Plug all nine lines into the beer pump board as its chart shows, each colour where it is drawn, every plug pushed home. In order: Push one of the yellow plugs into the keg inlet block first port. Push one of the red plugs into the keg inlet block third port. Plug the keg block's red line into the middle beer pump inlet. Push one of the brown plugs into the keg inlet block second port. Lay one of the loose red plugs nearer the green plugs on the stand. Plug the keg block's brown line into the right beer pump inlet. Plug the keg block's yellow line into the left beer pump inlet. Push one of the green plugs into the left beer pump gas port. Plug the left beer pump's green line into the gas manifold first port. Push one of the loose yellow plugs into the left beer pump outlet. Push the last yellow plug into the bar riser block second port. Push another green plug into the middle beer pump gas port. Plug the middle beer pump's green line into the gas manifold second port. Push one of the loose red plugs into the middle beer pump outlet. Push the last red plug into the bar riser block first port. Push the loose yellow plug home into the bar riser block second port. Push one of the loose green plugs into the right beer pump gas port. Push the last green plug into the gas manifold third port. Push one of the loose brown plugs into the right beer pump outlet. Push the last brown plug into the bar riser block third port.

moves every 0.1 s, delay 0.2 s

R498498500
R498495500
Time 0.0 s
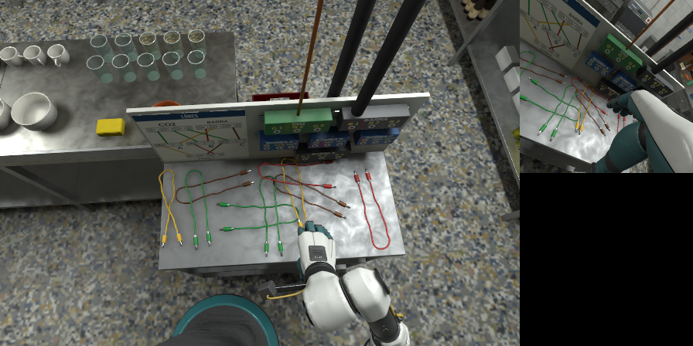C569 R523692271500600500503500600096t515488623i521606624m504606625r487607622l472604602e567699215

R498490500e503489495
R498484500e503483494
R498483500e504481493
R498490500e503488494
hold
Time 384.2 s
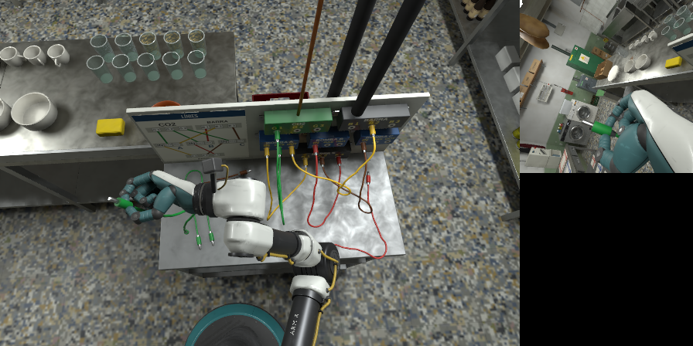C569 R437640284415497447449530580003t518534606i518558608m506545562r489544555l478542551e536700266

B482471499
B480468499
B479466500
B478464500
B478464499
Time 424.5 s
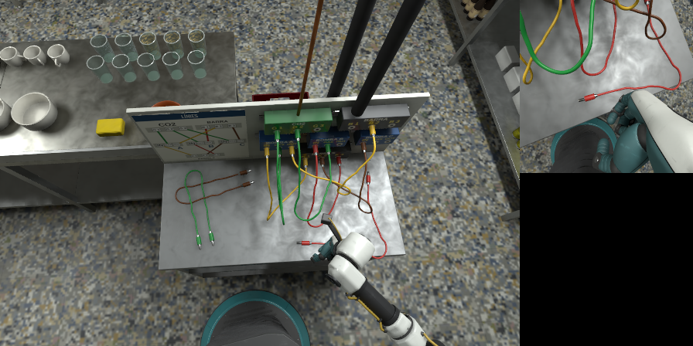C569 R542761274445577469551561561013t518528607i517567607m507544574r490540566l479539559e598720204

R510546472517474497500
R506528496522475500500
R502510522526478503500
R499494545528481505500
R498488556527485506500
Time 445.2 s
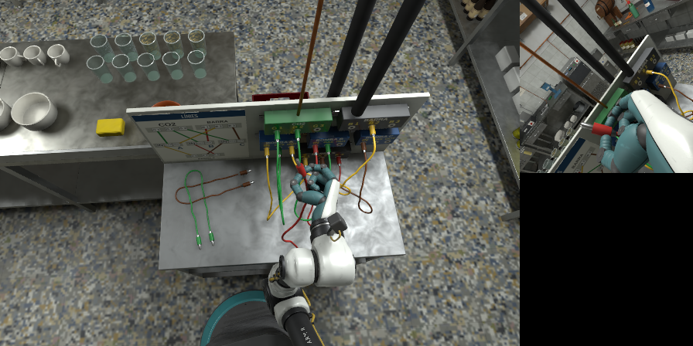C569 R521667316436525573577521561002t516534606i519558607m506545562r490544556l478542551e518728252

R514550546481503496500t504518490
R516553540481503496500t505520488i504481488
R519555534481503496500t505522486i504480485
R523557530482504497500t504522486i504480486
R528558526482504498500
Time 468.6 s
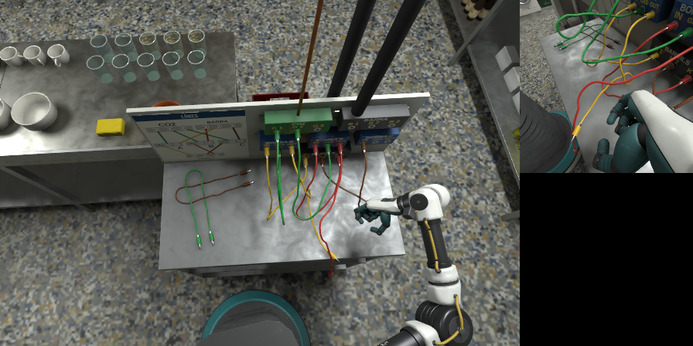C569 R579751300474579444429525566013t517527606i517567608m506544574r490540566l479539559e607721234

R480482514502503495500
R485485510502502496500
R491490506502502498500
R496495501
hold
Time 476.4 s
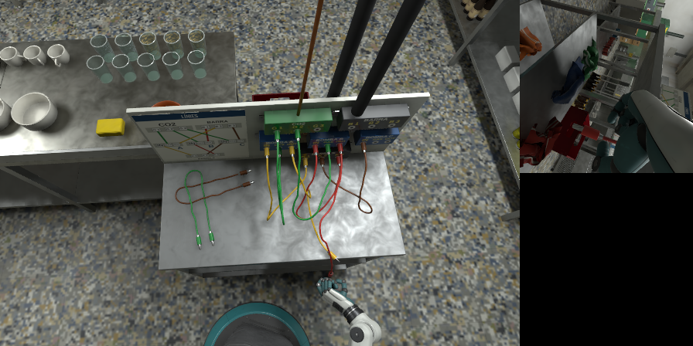C569 R565820267510546588401504509020t517522607i517571608m506544574r490540566l479539559e560782150

R500503506
hold
hold
hold
Rt500505500i500495500
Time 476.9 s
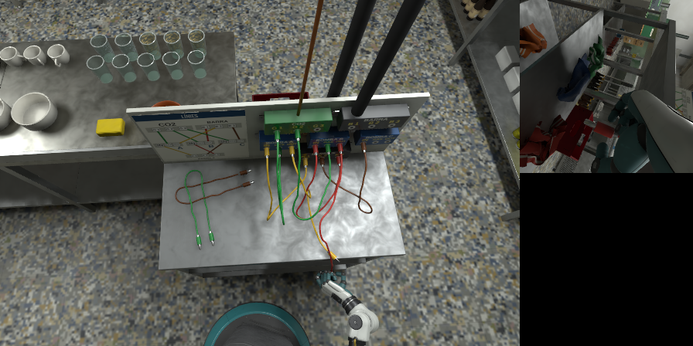C569 R566823271511546588401505510021t517522606i517572608m506544574r490540566l479539559e559783154

hold
Ri501495500
Ri501495500
Rt501501500i501495500
Rt500502500i500495500
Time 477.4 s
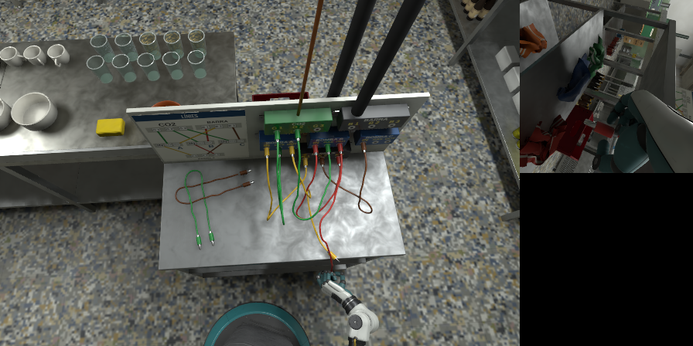C569 R566823271511546588401505510013t517527607i518565608m506544574r490540566l479539559e559783154

Rt500503500i500495500
Rt500504500i501495500
Rt500504500i501495500
Rt500504500
Rt501507496i501492495m500500499r500500499l500500499
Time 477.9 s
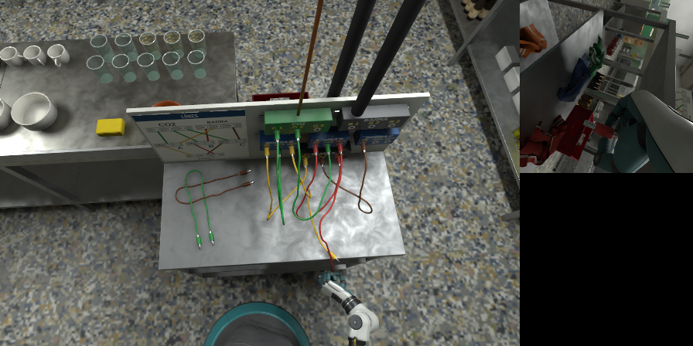C569 R566823271511546588401505510006t517530607i518559608m506544574r490540566l479539559e559783154

Rt502515491i503484489m500500497r500500497l500500497
Rt503522486i505479483
Rt503520488i505480485m500500497r500500497l501500497
Rt503521488i505478485m500500497r500500497
Rt502520489m500500497l501501498
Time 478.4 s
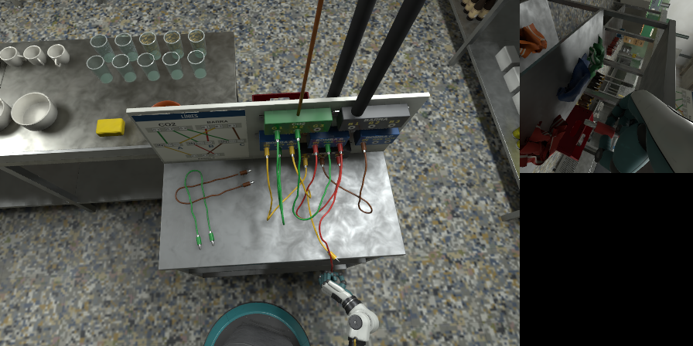C569 R566823271511546588401505510002t518534605i519557607m506544571r490540563l479539557e559783154

Rm500500497r500500497l500501498
hold
Rm500500497r500501497l500500498
R499499500
Rm500500497l500501498
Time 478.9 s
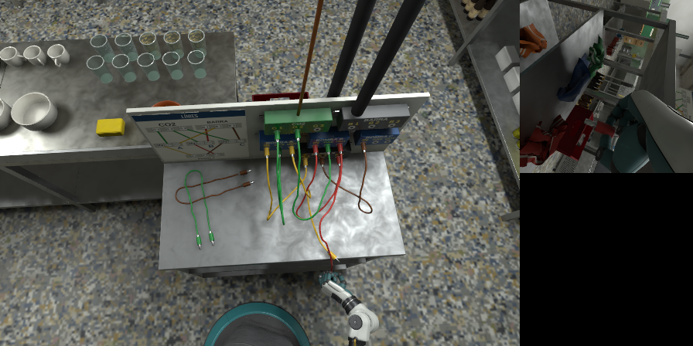C569 R566823271511546588401505510001t518535605i518557608m507544567r490540559l479540554e559783154

hold
Rm500501498r500501499
hold
hold
Ri505478484r499501499l500501499
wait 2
R499497500
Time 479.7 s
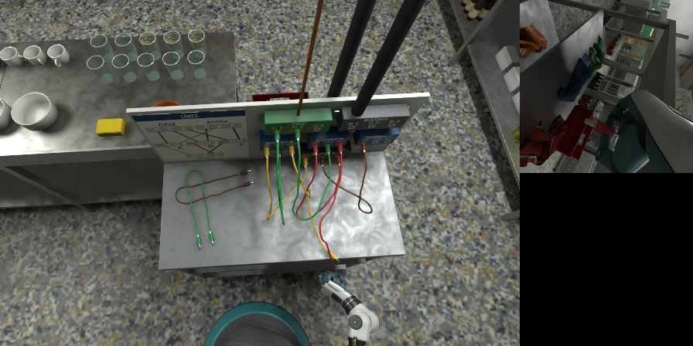C569 R566823271511546588401505510002t518535605i519557608m507545562r490542556l478542551e558783154

R500492500e502493500
R500484500e502485500
R500476501e501478501
R499472500e501476500
R498470500e501476499
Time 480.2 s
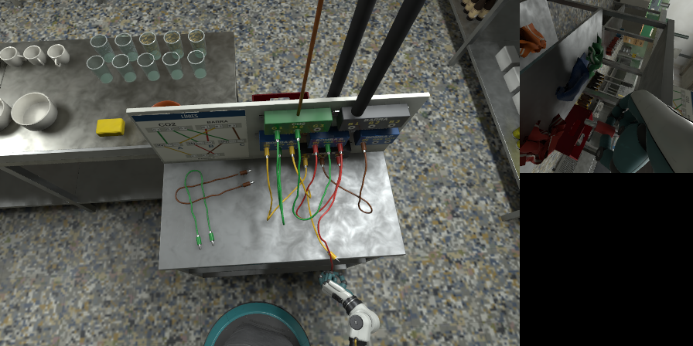C569 R566819271511546588401505510002t518535605i519557608m507545562r490542556l478542550e559779154

R499473500e501476499
R499476500e501476500
R499478500e501476500
R499477500e501476500
R499477500e501476500
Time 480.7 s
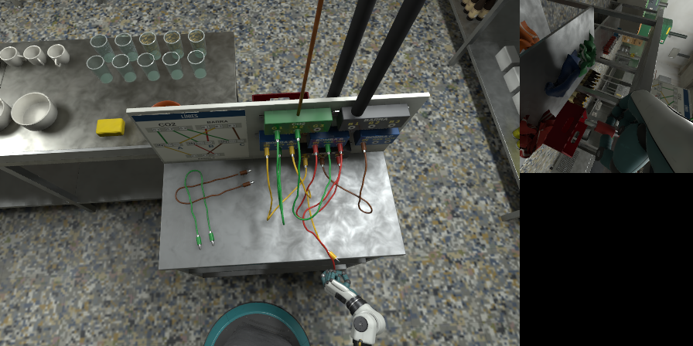C569 R566806271511546588401505510002t518535605i519557608m507545562r490542556l478542550e558767154

R499478500e501476500
R499478500e501476500
R499478500e501476500
R499478500e501476500
R499479500e501476500
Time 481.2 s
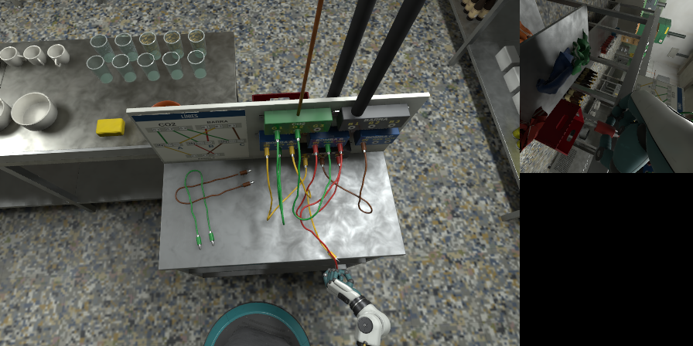C569 R566796271511546588401505510001t518535605i519557608m507545562r490542556l478542550e558756155

R499484500e500477501
R499491500e501485501
hold
hold
hold
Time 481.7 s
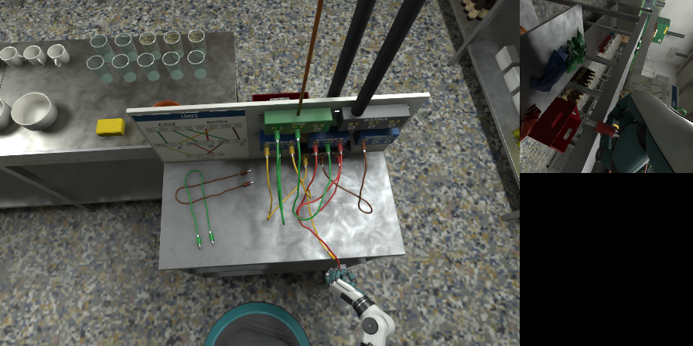C569 R566788271511546588401505510001t518535605i519557608m507545562r490542556l478542550e557747155

hold
hold
hold
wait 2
Rt503519490i505477483r500501500
hold
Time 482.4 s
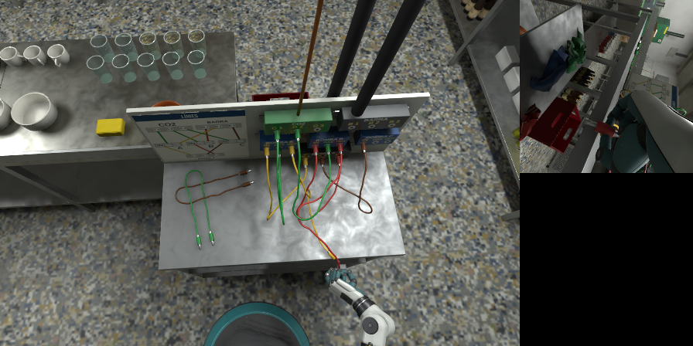C569 R566789271511546588401505510001t518535605i519557608m507545562r490542556l478542550e557748155

R499497500
R499486502499501501500
R499472505498503503500
R499466512495508508500
R498471518492513513500
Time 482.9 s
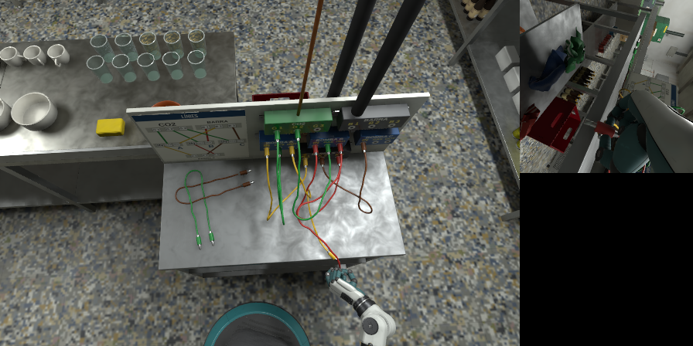C569 R566784272512548587401504511002t518534606i519557608m507545562r490543556l478542550e558748155

R497482523490517518500
R496492524489519520500
R496496522490519522500
R497495520490519522500
R501489519492519522500
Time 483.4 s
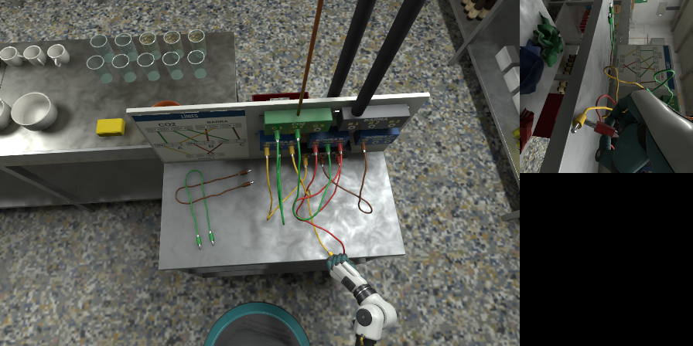C569 R565777281517565574410480538002t518534606i519557608m507545562r490543556l478542550e551749164

R505481521493519523500
R507472524495519524500
R507464527496519525500
R504455526497518525500
R500446523498518525500
